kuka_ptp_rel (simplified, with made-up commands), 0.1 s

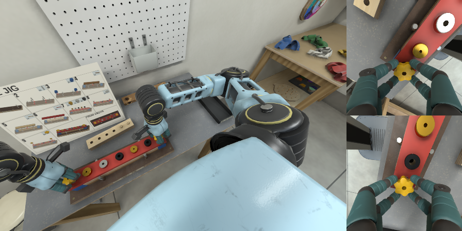R joints 56 51 -69 136 71 -100 73, 321 -144 101, 0 0 -100, 99 11 0, 23, tips 18 -20 130, 19 19 130, -19 16 130, -19 -16 130. L joints 111 53 -124 123 -89 70 -88, 390 190 100, 0 1 -100, -90 -43 0, 20, tips 19 17 131, 19 -18 131, -19 -18 131, -19 18 131. Torso joints 688. Base. Camera 108 -48 577, 43 -37 -82, -64 -76 0

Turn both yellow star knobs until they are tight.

R: PTP_REL {A1 -0.15, A2 -0.02, A3 0.04, A4 -0.03, A5 -0.10, A6 -0.02, A7 5.51}
R: GRIP(8.0)
L: PTP_REL {A1 -0.10, A2 0.15, A3 0.03, A4 0.12, A5 -0.15, A6 0.07, A7 -4.92}
L: GRIP(4.3)
L: SET_thumb({thumb_x -0.2, thumb_y -1.7, thumb_z -0.8})
L: SET_index({index_x 1.0, index_y 2.0, index_z -1.0})
L: SET_middle({middle_x 1.0, middle_y 1.0, middle_z -1.0})
L: SET_ring({ring_x 1.0, ring_y -2.7, ring_z -0.9})
